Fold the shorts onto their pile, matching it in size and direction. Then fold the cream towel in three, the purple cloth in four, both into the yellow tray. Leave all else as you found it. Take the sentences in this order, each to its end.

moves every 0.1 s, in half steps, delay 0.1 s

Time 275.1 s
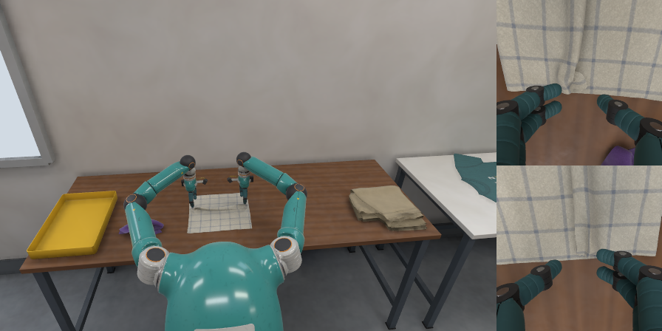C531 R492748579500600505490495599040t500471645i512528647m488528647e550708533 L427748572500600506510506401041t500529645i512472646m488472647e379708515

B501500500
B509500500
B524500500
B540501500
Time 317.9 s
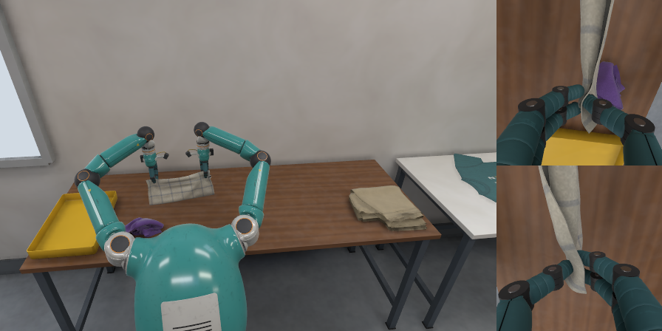C531 R442710577500600500479500598000t500485644i512502646m488502646e508677553 L383710564500600499522499402000t500511644i512498646m488496646e334678514

B497534517
R503500500501500501500 B496531516
B497528515
B498525513
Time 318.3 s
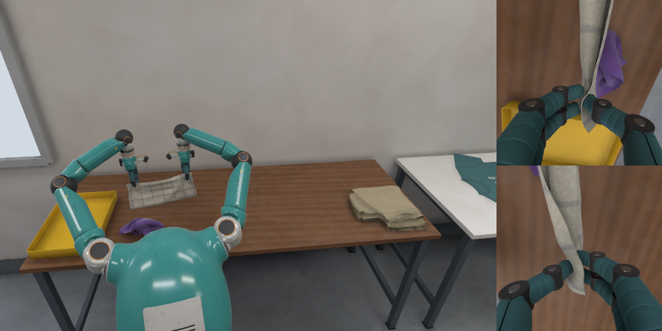C531 R421711572500600500474500596000t500485644i512502646m488502646e489677551 L363710556500600499527499404000t500511644i512498646m488496646e316678504

R501500501 B498521510
B498517508
B499512506
B500507504
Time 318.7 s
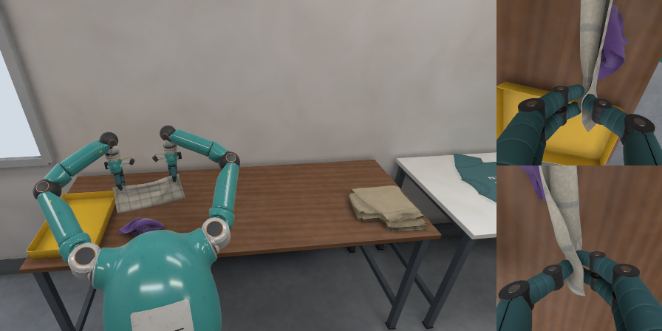C531 R407711568500600500470500596000t500485644i512502646m488502646e476677550 L350710550500600499530499405000t500511644i512498646m488496646e305678497

B500503503
B502504509
B506509522
B509515536
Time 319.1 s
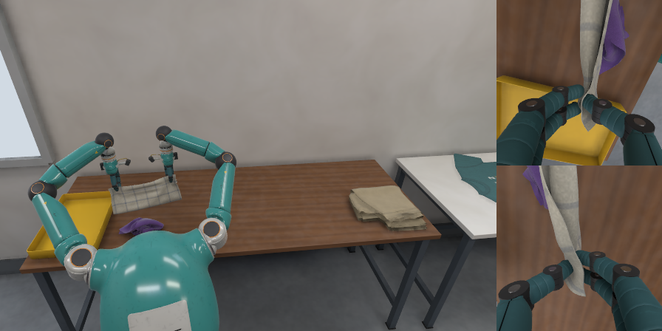C531 R404710567500600500469500595000t500485644i512502646m488502646e472677550 L347710549500600499531500405000t500511644i512498646m488496646e302678495

B512520548
B515525558
B516528566
B517531571
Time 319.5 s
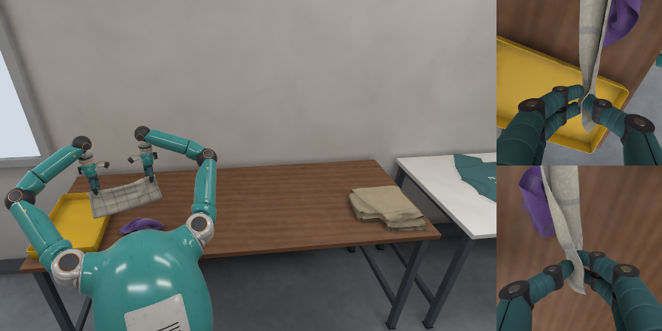C531 R376710566500600500456500590000t500486644i512502646m488502646e447677559 L322710540500600499544500410000t500511644i512498646m488496646e286678480

B518532574
B518532574
B517530571
B515527565
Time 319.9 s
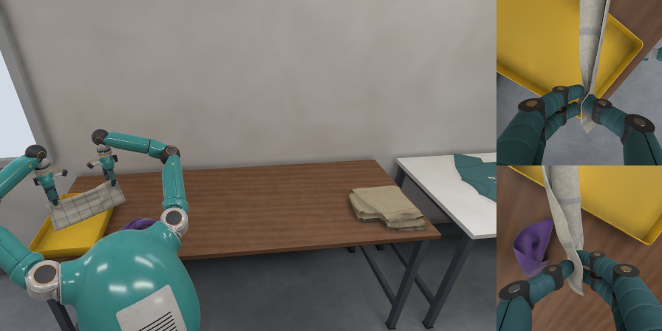C531 R333711557500600500437500578000t500486644i512502646m488502646e403677565 L286710520500600500563499422000t500511644i512498646m488496646e264678453

B514524557
B511520546
B509515535
B505508522
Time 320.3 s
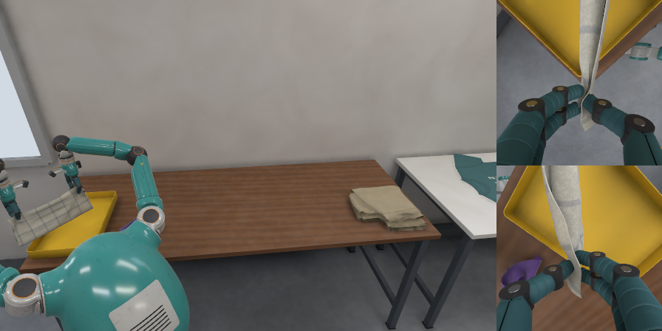C531 R301710543500600500425500566000t500486644i512502646m488502646e369677563 L262710498501600500575499434000t500511644i512498646m488496646e252678428

B502503509
hold
hold
hold
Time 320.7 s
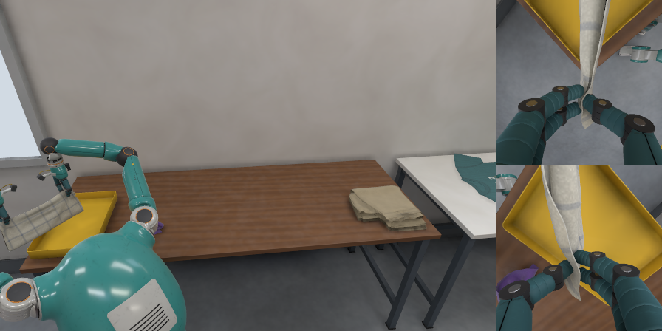C531 R295710539500600500422500563000t500486644i512502646m488502646e362677562 L257710492500600500578499437000t500511644i512498646m488496646e250678423

hold
hold
hold
hold
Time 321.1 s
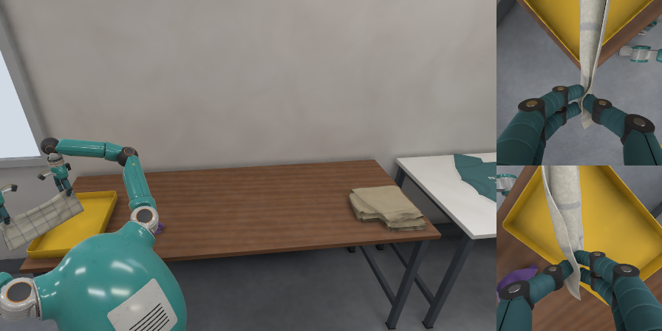C531 R295710539500600500422500563000t500486644i512502646m488502646e362677562 L257710492500600500578499437000t500511644i512498646m488496646e250678423

hold
hold
R506500520500492500500 L522500509500492500500
R514500540500482500500 L543500518500482500500
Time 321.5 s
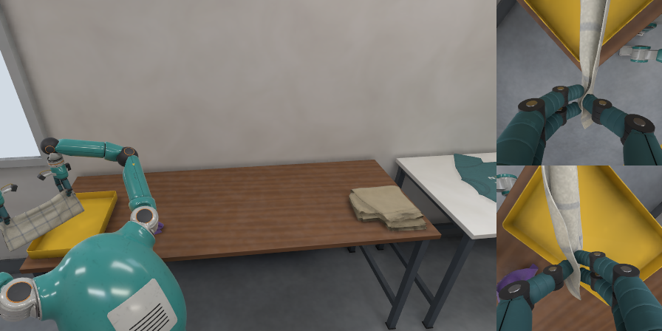C531 R295710539500600500422500563000t500486644i512502646m488502646e362677562 L257710492500600500578499437000t500511644i512498646m488496646e250678423

R518500549500480500500 L553500525500480500500
R515498546500480500500 L553502525500480500500
R515500543500480500500 L550502522501480501500
R513500542501480499500e521498506 L550502522500480500500
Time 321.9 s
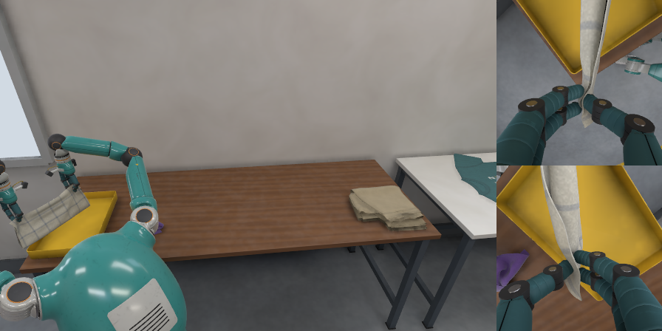C531 R298710548500600500414500551000t500486644i512502646m488502646e366680565 L268710497500600500586500449000t500511644i512498646m488496646e252676428

R513500542501480499500e523490502 L552502523500480500500
R512500541500480500500e520496505 L549500523501480499500
R512500541500480500500 L549502523501480499500
R512502541500480500500 L549504526500480500500e524482527
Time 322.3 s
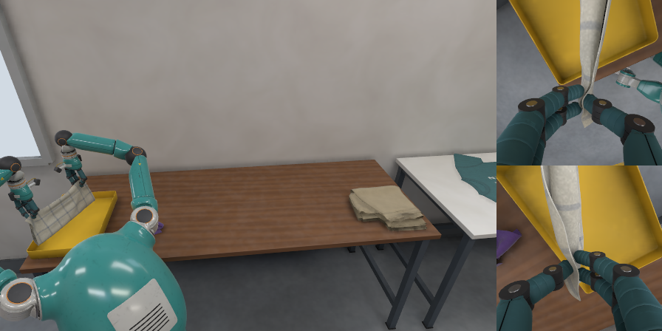C531 R301710557500600500407500538000t500486644i512502646m488502646e370679567 L279710502500600500593500463000t500511644i512498646m488496646e256673434

R512504538501480501500 L551504528500482500500
R511504535501480501500 L551500528500482500500
R510504534500480500500 L548502525500480500500
R510504534500482500500 L548504525501480499500
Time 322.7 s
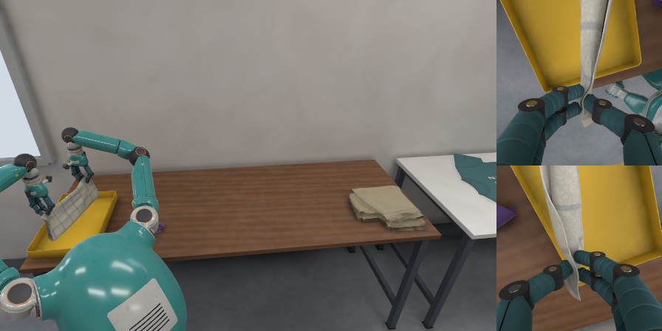C531 R303711565500600500403500523000t500486644i512502646m488502646e373681568 L290711507500600500597500476000t500511644i512498646m488496646e261670441

R508508532501482499500 L546508526501482499500
R510512531501482499500 L545510525500484500500
R508516529500484500500 L543516524500484500500
R510520528500484500500 L544522526501484499500
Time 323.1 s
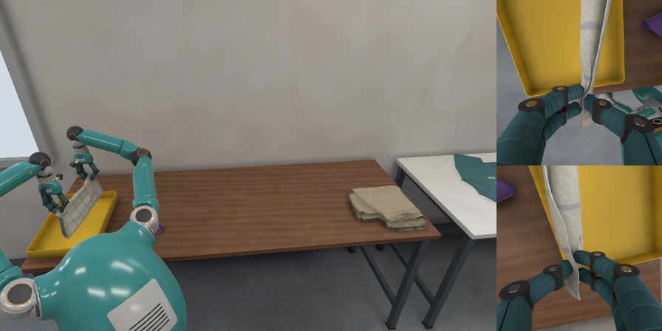C531 R305713572500600500400500509000t500486644i512502646m488502646e375683570 L300713513500600500600500490000t500511644i512498646m488496646e267668447

R508526527500484500500 L541528527501482499500e527496527
R507532525501484501500 L539530525500484500500e527498527
R505534524501484501500 L541532524500484500500
R507534522500484500500 L538534524500484500500e517516532
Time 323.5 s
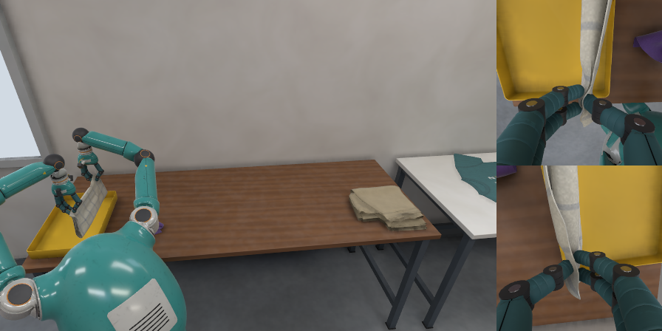C531 R307718578500600500400500497000t500486644i512502646m488502646e377686572 L309718518500600500600500503000t500511644i512498646m488496646e273668454

R503522514500490500500 L523522516e508516521
hold
hold
hold
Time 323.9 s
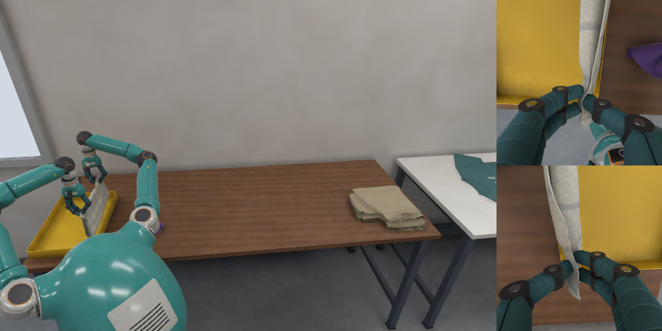C531 R308723581500600500401500490000t500486644i512502646m488502646e379689573 L314723522500600499599500510000t500511644i512498646m488496646e275671458

hold
hold
hold
R500500503
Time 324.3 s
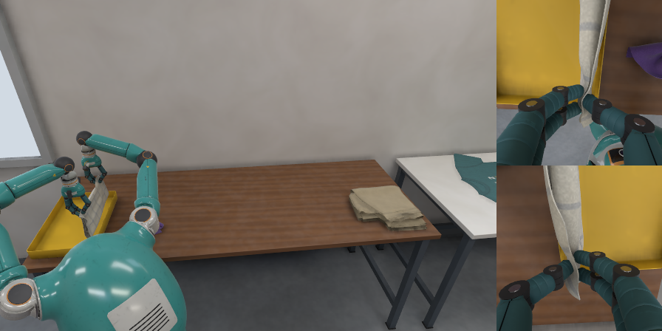C531 R308723581500600500401500490000t500486644i512502646m488502646e379689573 L314723522500600500600500510000t500511644i512498646m488496646e275671458

L500500500500498500500
hold
hold
R503514500500500497500 L501516499501500499500
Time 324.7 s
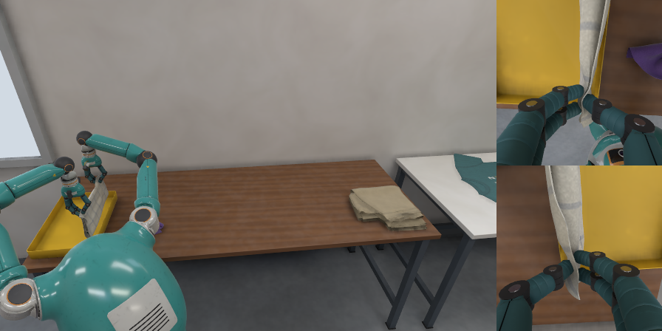C531 R308723581500600500400500490000t500486644i512502646m488502646e379689573 L314723522500600500599500511000t500511644i512498646m488496646e275671458

R503528500501500496500 L504530498501502496500
R501534501501498496500e503506503 L501534499
R500534500501498496500e501502501 L501532499501500496500
R500532500500500494500e496508502 L499534499500500494500
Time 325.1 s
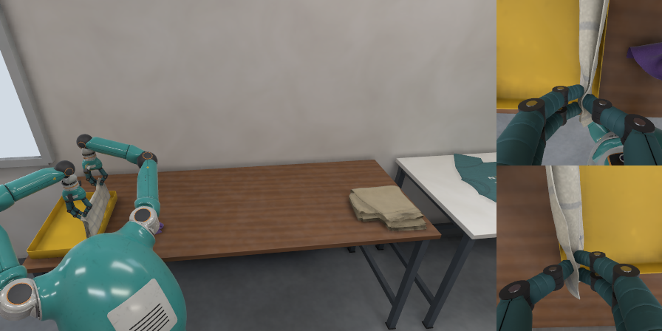C531 R309728581502600501401502490000t500486644i512502646m488502646e379690573 L315728522502600500599498510000t500511644i512498646m488496646e273673459

R494532500500500494500 L494532497500500494500
R489532500501500493500 L489532498501500493500
R484530499501500493500 L486530498501500493500
R481530497501500493500 L481530497501500493500
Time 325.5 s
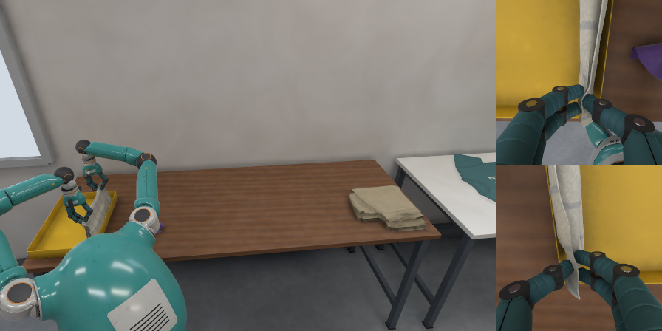C531 R308735581507600501401507490000t500486644i512502646m488502646e377692574 L314735521506600501599494510000t500511644i512498646m488496646e269677458

R480528498501500493500 L480528498501500493500
R479528499501500493500 L479528497501500493500
R479528499500500494500 L479526497501500493500
R477526498501500496500 L477526498500500494500
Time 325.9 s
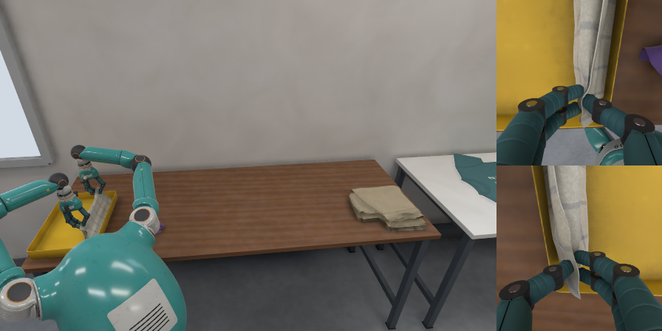C531 R304741581512599501401512490000t500486644i512502646m488502646e370694573 L310741521511599501599488510000t500511644i512498646m488496646e264682456

R477524498501500496500 L476526497500500494500
R476526497503500494500 L476524497501500493500
R476526497501500493500 L476524497
R476524497500500494500 L476524497501500496500e482516487
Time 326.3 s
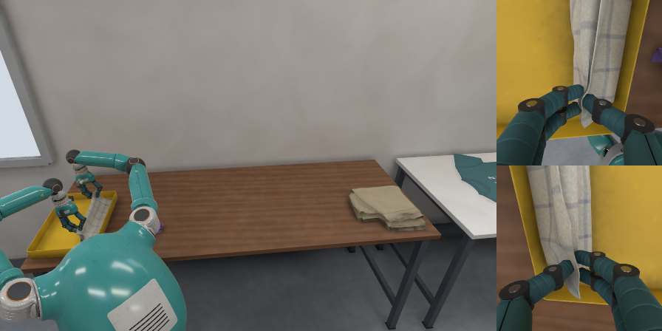C531 R299747580516599502402516490000t500486644i512502646m488502646e363697571 L305747520516599502598484510000t500511644i512498646m488496646e259687454

R477524498500500494500 L476526497501500493500e484512485
R476526497501498493500 L476526497501500493500e482516484
R476526497501498493500 L476524497501500493500
R477526498503500494500 L476524497501500493500
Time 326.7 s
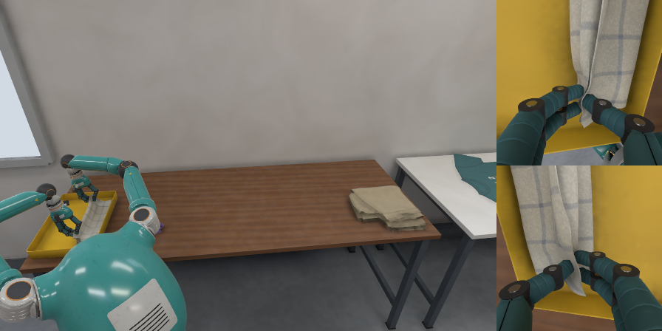C531 R294752580521598502403521490000t500486644i512502646m488502646e355700568 L300752520521598502597479510000t500511644i512498646m488496646e256691451

R480526498501500496500 L479526497500500494500
R480526498501500496500 L480528498500500497500
R482526499 L483526498500500497500
R490518499 L489516498
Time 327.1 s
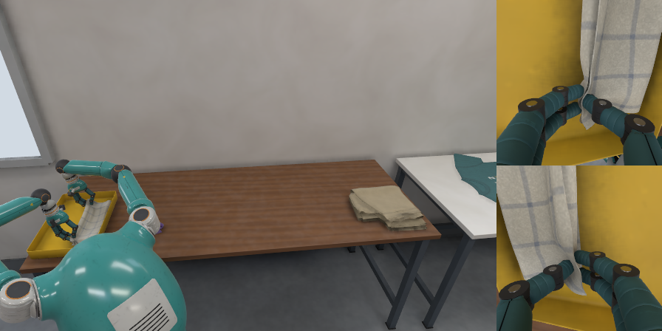C531 R289758579525597503404525490000t500486644i512502646m488502646e348703565 L295758519525597503596475510000t500511644i512498646m488496646e252696449

hold
R500500500500500500500
hold
hold
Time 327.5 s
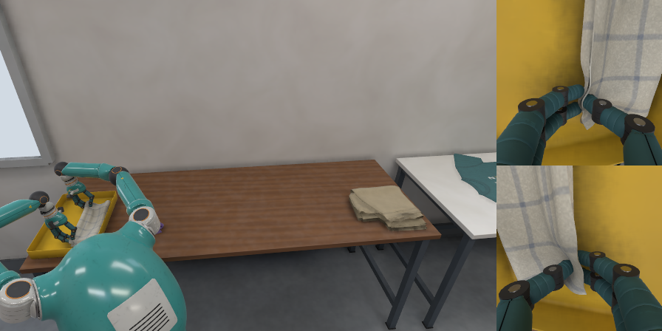C531 R288760579526597503404526490000t500486644i512502646m488502646e346705564 L294760519526597503596474510000t500511644i512498646m488496646e252697448

hold
R499498501500500503500t500519491i500485491m500486492 L500500500500500503500t500480489i500516491m500516491
R496498502500500506500t500506497i500501497m500501497 L497500500500500506500t500494496i500500497m500500497
R494498500499500507500t500491501i500519500m500519500 L494500500500500506500t500511500i500481500m500482500
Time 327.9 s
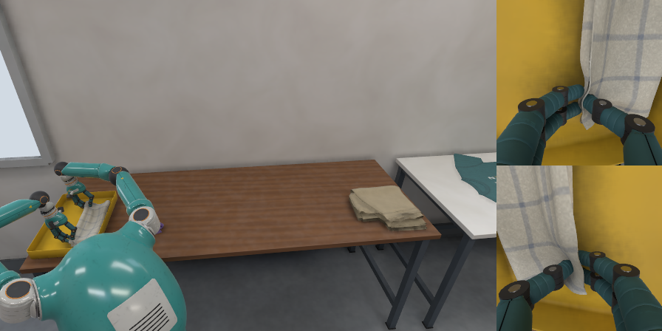C531 R287760579525597503404525490000t500486644i512502646m488502646e346705564 L293760519524597503596476510000t500511644i512497646m488496646e252697448

R494500500499500507500t500485502i500523501m500520501 L493500499499500507500t500518501i500481500m500480500
R493500499499500507500t500483503i500523502m500523502 L493500499499500507500t500520503i500477501m500478501
R494500500499500507500t500491501i500513501m500513501 L496500499500500506500t500510501i500487500m500488500
R496500499 L496500499500500506500m500495500
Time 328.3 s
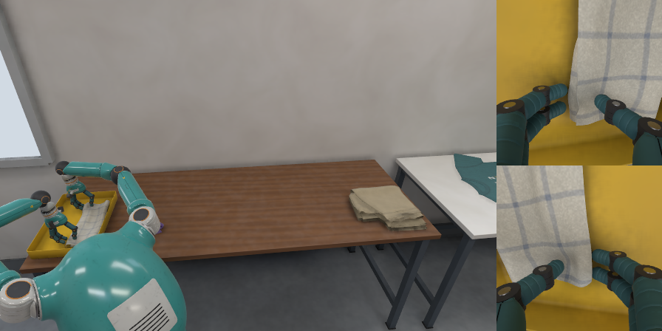C531 R286760579519598502402520490036t500472645i512525647m488524647e348704565 L292760519520598502598480510037t500529646i512475647m488475646e252695449

R496500499500498506500e506494503 L494498500499500507500
R493498499499498507500e510494504 L494498500499500507500
R496498502499500507500 L496500499499500507500
R494500500499500507500 L496500499499500507500
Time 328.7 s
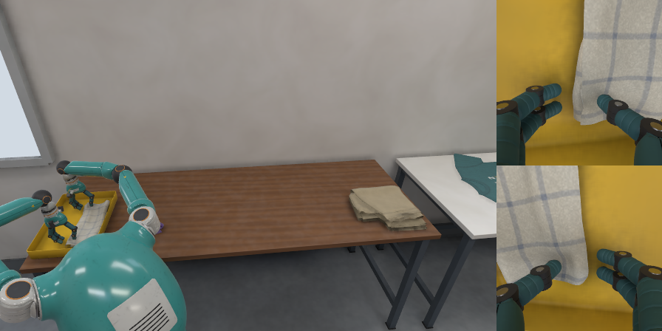C531 R285760579515599502402515489041t500470645i512528647m488528647e350704566 L291760519515599502598485510041t500530645i512472646m488472646e253694449

R494500500499500507500 L496500499499500507500
R494500500499500507500 L494500500
R496500499499500507500 L494500500499500504500
hold
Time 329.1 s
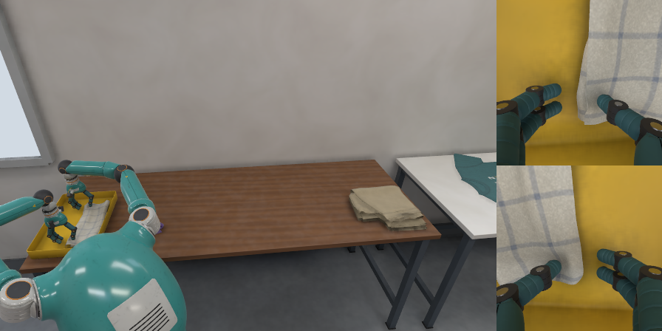C531 R283760579510600501401510489041t500470645i512528647m488528647e352704567 L289760519511599501599489510041t500530645i512472646m488472646e254693450

L500500500500500503500
R499500501
hold
R500500500
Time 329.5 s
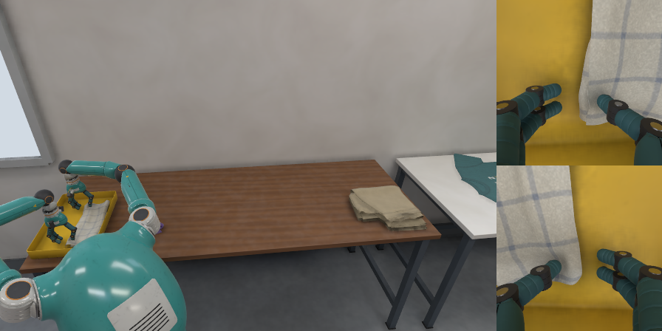C531 R283760579509600501401509489041t500470645i512528647m488528647e352704568 L289760519509600501599491510041t500530645i512472646m488472646e254692450

hold
R500494500 L500494500
R499468501500502503500 L501466499499500501500
R500438503499502504500 L501436496499500504500
R502422504499504504500 L501420493500502506500
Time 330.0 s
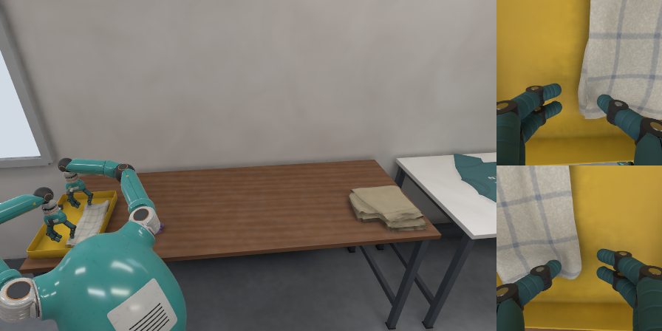C531 R283755579507600501401507490041t500470645i512528647m488528647e352703567 L289755519508600501599492510041t500530645i512472646m488472646e255691450

R502424504500506506500e504462493 L500422489500504506500e514456488
R506426503500508506500e510460493 L498424485499508504500e512456484
R514424505500512503500 L496424478499512504500
R520426505500514503500 L495426473499514504500
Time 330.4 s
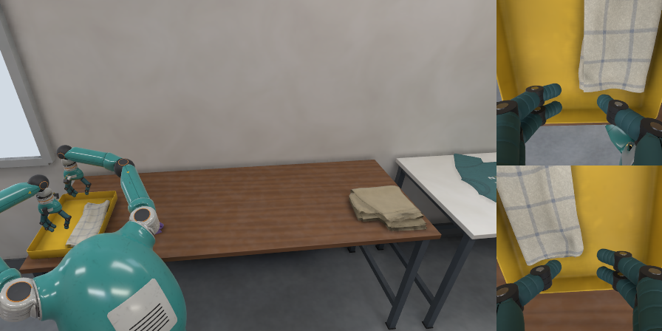C531 R284738580504600500400504495041t500470645i512528647m488528647e354695566 L289738516504600501600496506041t500530645i512472646m488472646e257682447

R526426505499514504500 L493428469499514504500
R533428506499512504500 L490430464499514504500
R536434506500512503500 L490434464499512504500
R521460503 L493460478500506503500
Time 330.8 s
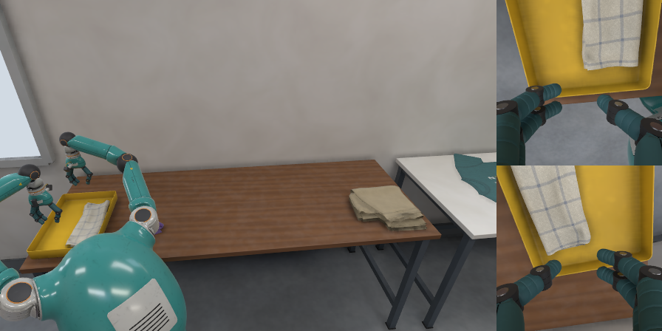C531 R290722581500600500400500505041t500470645i512528647m488528647e358688566 L287722509501600500600499495041t500530645i512472646m488472646e258675441

R507488501500502500500 L498486493
R499500501
hold
hold
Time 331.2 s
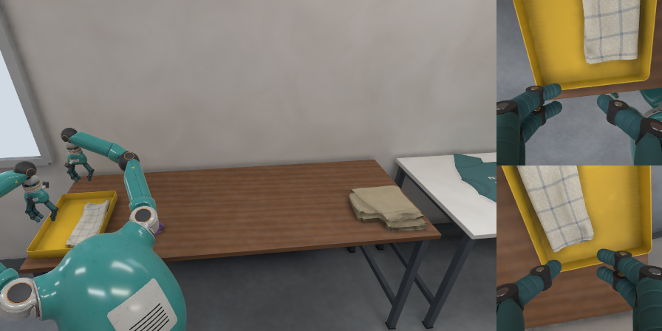C531 R292719582500600500400500507041t500470645i512528647m488528647e360686566 L286719507500600500600500493041t500530645i512472646m488472646e258673438

R481506485500514500500t500496500i500504500m500504500
R462512473500528500500t500487500i500513500m500513500e470496483
R456516468500532500500t500481500i500519500m500519500
R458516469500532500500t500485500
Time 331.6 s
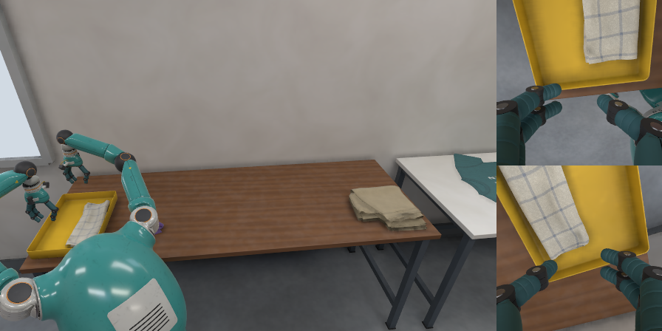C531 R286721578500600500402500520056t500462645i512536647m488536647e357686564 L286719507500600500600500493041t500530645i512472646m488472646e258673439

R460520469500532500500
R462520470500532500500
R465520473500532500500
R468520473500532500500
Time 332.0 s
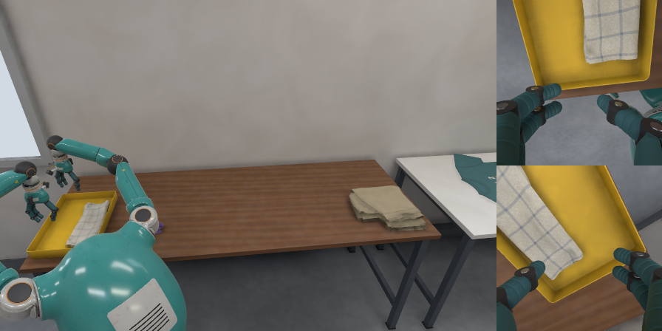C531 R278725571501600500410501544079t500451645i512548647m488547647e350687560 L286719507500600500600500493041t500530645i512472646m488472646e258673439

R469520474501532501500
R471520476501532501500
R473522476501532501500
R478524477503532503500e490504493
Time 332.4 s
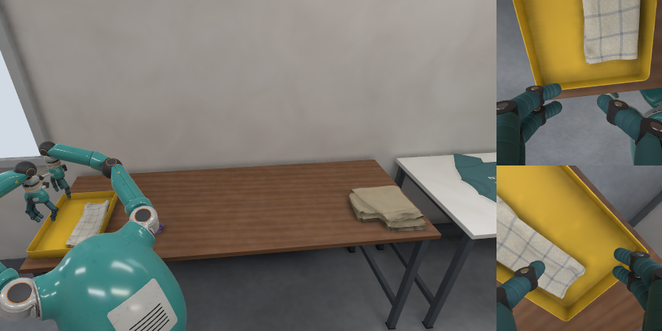C531 R271729566500600501423500564080t500451645i512548647m488547647e344689557 L286719507500600500600500493041t500530645i512472646m488472646e258673439

R478526477503532503500e494500492
R479526478503532503500
R479528478504532504500
R479530478504530504500
